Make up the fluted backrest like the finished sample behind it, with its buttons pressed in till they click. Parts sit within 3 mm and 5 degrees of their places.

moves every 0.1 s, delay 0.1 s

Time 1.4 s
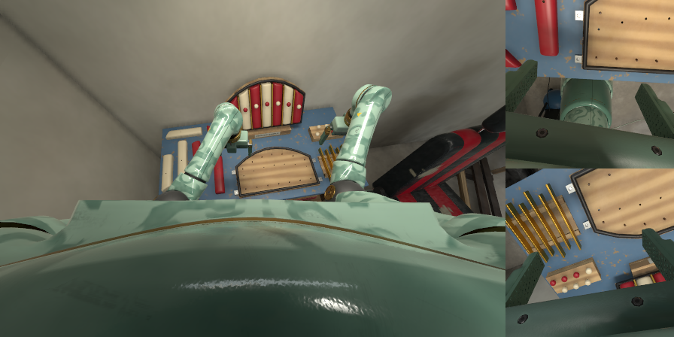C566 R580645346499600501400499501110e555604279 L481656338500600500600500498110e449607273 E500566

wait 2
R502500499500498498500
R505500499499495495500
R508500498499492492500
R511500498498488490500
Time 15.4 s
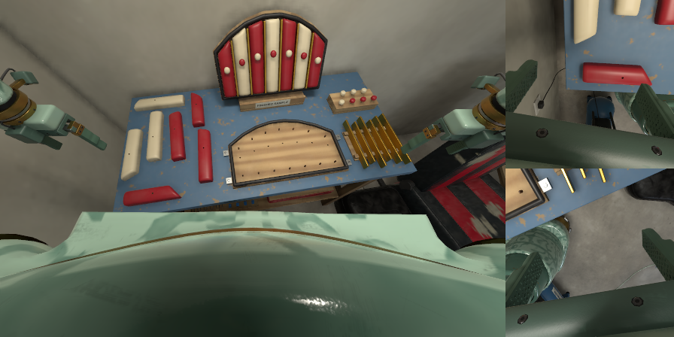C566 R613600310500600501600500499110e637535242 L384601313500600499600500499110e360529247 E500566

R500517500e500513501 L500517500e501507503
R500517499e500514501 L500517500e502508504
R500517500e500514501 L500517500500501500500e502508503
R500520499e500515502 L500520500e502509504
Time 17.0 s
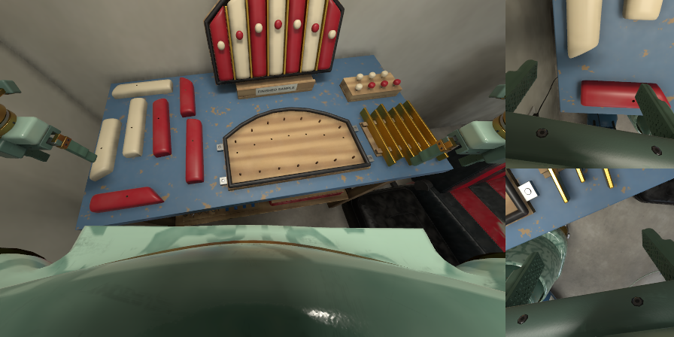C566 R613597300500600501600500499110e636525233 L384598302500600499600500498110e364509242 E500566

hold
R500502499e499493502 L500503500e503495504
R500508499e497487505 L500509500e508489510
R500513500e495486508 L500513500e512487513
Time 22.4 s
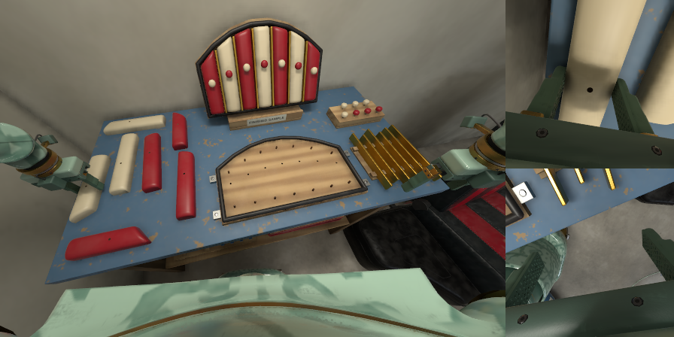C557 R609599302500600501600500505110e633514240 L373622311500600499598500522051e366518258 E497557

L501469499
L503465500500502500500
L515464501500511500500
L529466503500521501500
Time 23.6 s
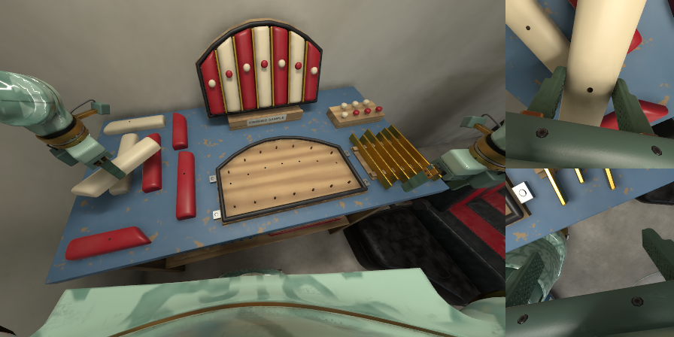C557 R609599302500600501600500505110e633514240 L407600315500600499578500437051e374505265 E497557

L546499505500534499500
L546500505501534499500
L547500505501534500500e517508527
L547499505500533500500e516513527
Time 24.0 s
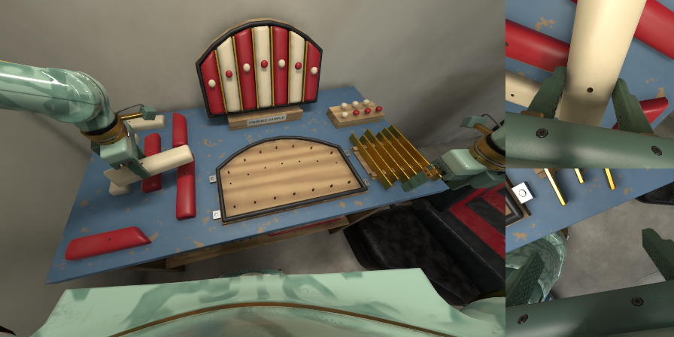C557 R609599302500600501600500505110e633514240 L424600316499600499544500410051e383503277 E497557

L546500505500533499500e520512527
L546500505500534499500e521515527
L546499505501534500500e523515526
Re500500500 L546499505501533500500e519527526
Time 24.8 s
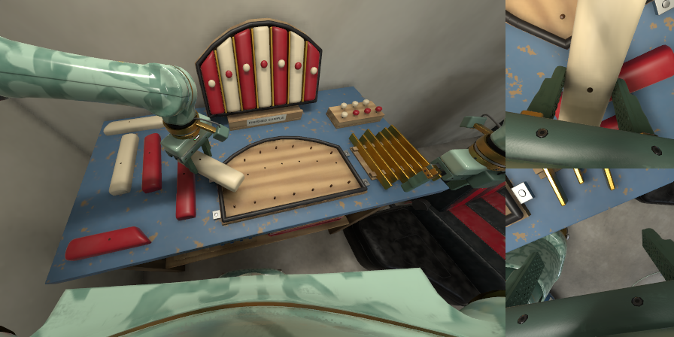C557 R609599302500600501600500505110e633514240 L463600320499600499449499414051e397523298 E497557

hold
L500499499500500500500
hold
L499499500
L495498501
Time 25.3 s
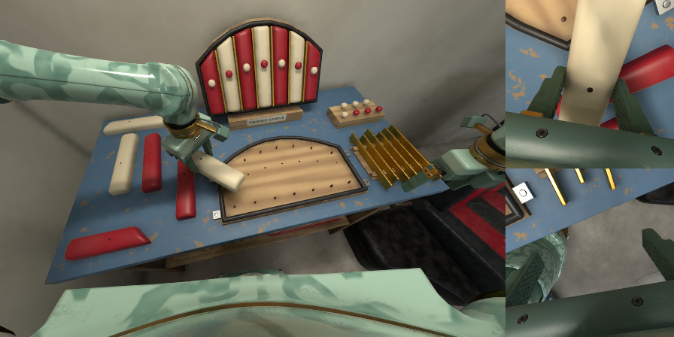C557 R609598302500600501600500505110e633514240 L463600320500600500448500414051e397523298 E497557

L490497503500499500500
L484495504500498500500
L478493505500498500500
L472492506500497500500e483490485
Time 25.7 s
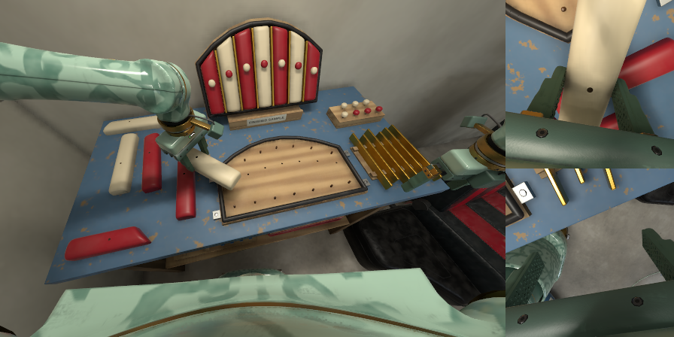C557 R609598302500600501600500505110e633514240 L459599322500600500449500414051e394523296 E497557

L466490507500496500500e480488481
L460486507500495500500e479488478
Re500500500 L453483506500495501500e475488472
L448480503500494501500e475487468
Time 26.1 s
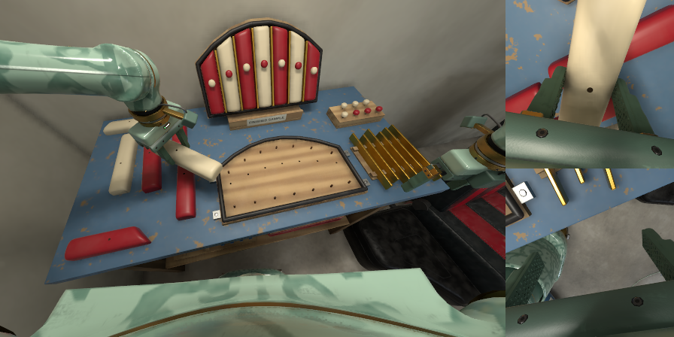C557 R609599302500600501600500505110e633514240 L448595324501600500453500412051e386519288 E497557

L446479500500493501500e476486465
L446479497500492501500e478488464
L447480493500492500500e480491463
L448480489500492501500e482492462
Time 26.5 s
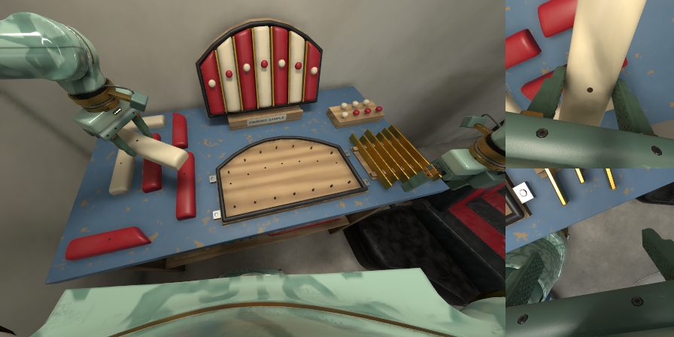C557 R609599302500600501600500505110e633514240 L426587326500600500462500408051e375514273 E497557

L451482485499491501500e484495463
L454484482499492501500e486498464
L458487480499493501500e486504464
L462490478500493501500e488508466
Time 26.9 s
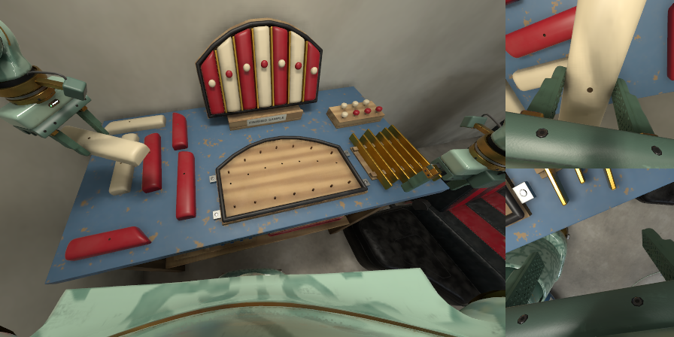C557 R609599302500600501600500505110e633514240 L405580321501600500473500404051e367512257 E497557

L467494477500493501500e490510468
L472497478499495501500e491513471
L477500479499496501500e493516477
L482503481499497501500e494517480
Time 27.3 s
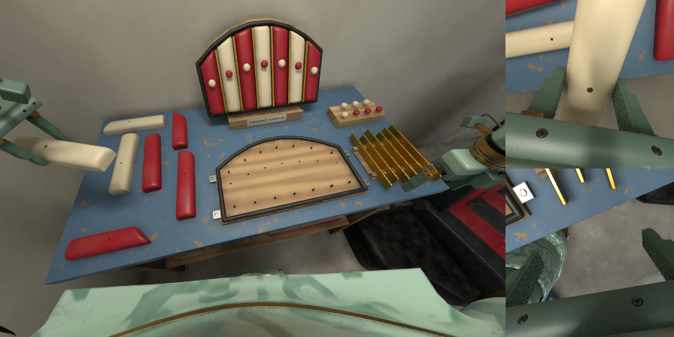C557 R609598302500600501600500505110e633514240 L388576311501600500483501401051e362518243 E497557

L487504483e495520484
L491504486e496521488
L495504490e497518491
L497503492
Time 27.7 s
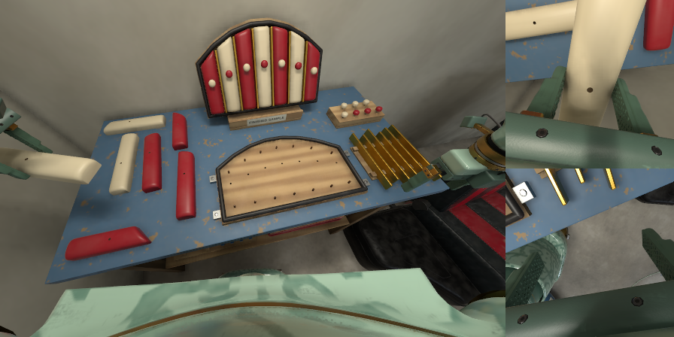C557 R609599302500600501600500505110e633514240 L383578304500600500486500401051e360527236 E497557

L498504493e500500494
L499506491500501500500e502485490
L500509489500502500500e503479487
L502510490500503500500e501493490
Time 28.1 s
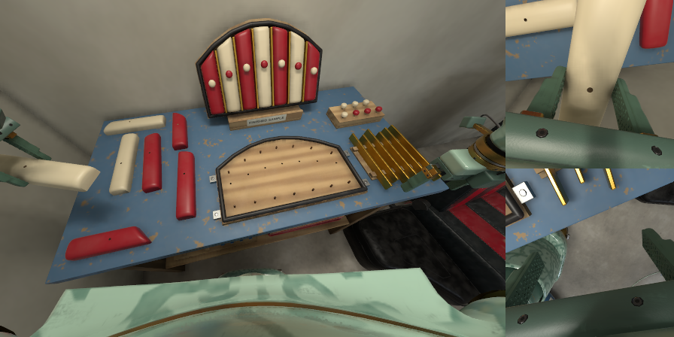C557 R609599302500600500600500505110e633514240 L382580301500600500485500401051e360527232 E497557

L508513492500505500500e499507495
L511513495500507500500e500500499
L513511497500508500500e502490504
L519512500500511500500
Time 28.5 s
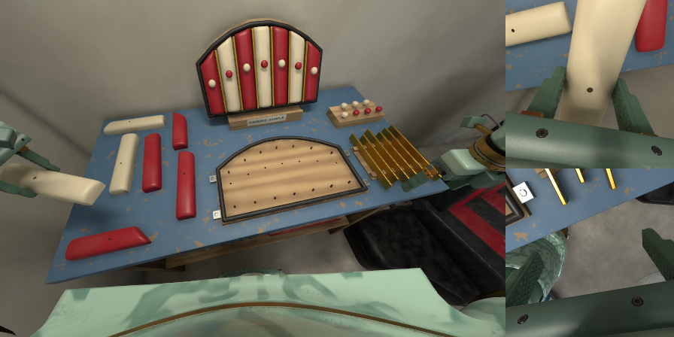C557 R609598302500600501600500505110e633514240 L385585298500600500478500402051e360525230 E497557

L525512503500513500500e496531514
L526510505500514500500
L525507506500514500500e500544521
L525505507500514500500e502534522
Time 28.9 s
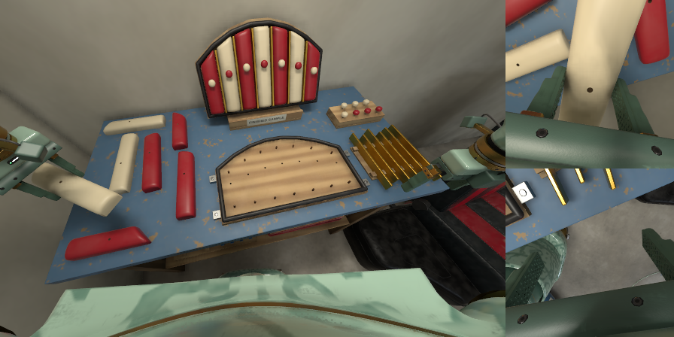C557 R609598302500600501600500505110e633514240 L394590298500600500461500408051e359535235 E497557

L525501508500514500500e504525524
L523501507500513500500e506519524
L522500507500513500500e505514522
L521499506500513500500e505510521
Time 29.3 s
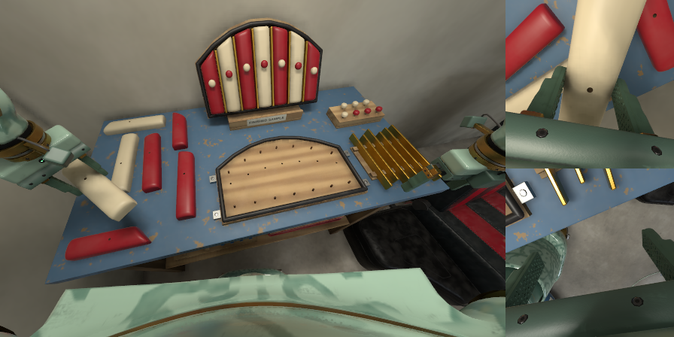C557 R609599302500600501600500505110e633514240 L404592302500600500443499418051e361547245 E497557

L519497506500512499500e505507518
L517497505500511499500e505504516
L515497504500509500500e505501516
L513497504501508500500e505500514
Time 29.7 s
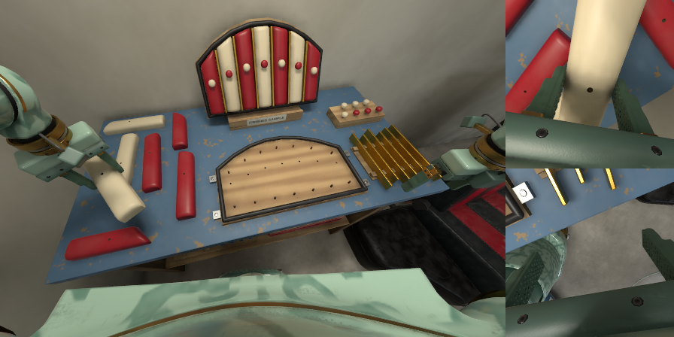C557 R609598302500600501600500505110e633513240 L411591304500600500431500428051e363550253 E497557

L510497503501507500500
L508498502500506500500
L505498501500504500500
hold
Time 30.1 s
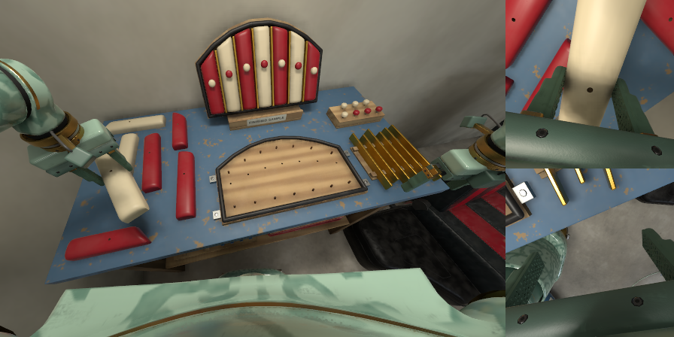C557 R609599302500600501600500505110e633513240 L416590306500600500423500437051e365551258 E497557

L501499500
hold
hold
L510499502500502500500
L521499504500504500500
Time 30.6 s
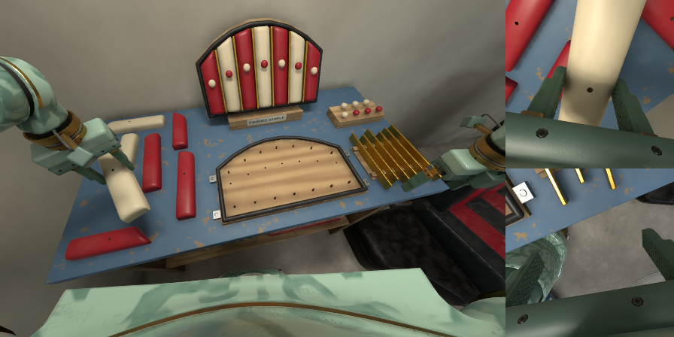C557 R609599302500600501600500505110e633514240 L417590306500600500421500439051e365551259 E497557

L535499508500506500500
L547499511499507500500
L554499513500508500500
L558499513500509499500
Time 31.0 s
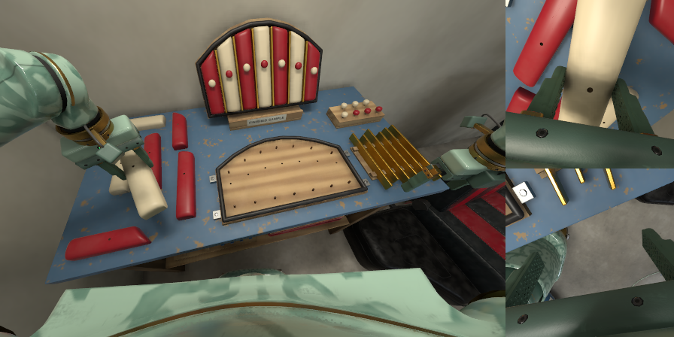C557 R609598302500600501600500505110e633514240 L428590309500600500417500444051e372554272 E497557

L559499513500510499500
L559499513500510499500
L559499513500510499500e550505537
L558500513500509499500e552506532
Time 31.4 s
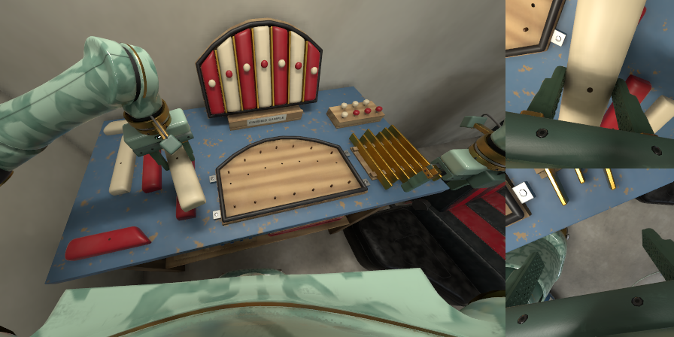C557 R609598302500600501600499505110e633514240 L452590314499600499410499456051e390554292 E497557

L559501513500509499500e554506527
L558504513501510499500e555507521
L554514512501509499500e552517513
L546527511500507499500e547528504
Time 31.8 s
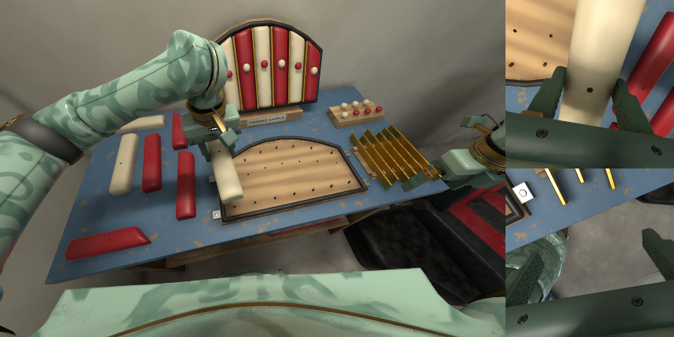C557 R609599302500600501600500505110e633513240 L477590320499600499405499469051e413556304 E497557

L531538508500505499500e534538494
L517542504501503499500e521541486
L506536501e510535485
L501526500
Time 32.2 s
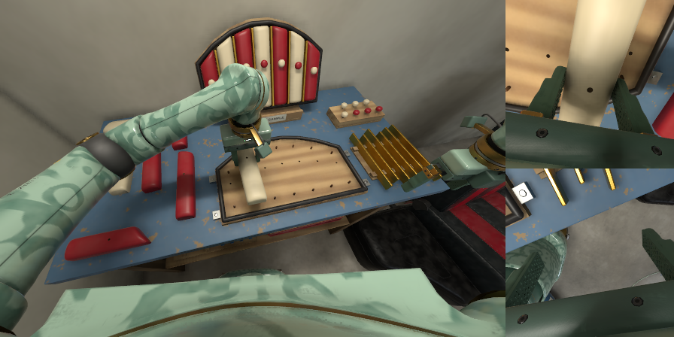C557 R609599302500600501600500505110e633513240 L494605324499600499402499478051e429569303 E497557

L499514500
hold
hold
hold
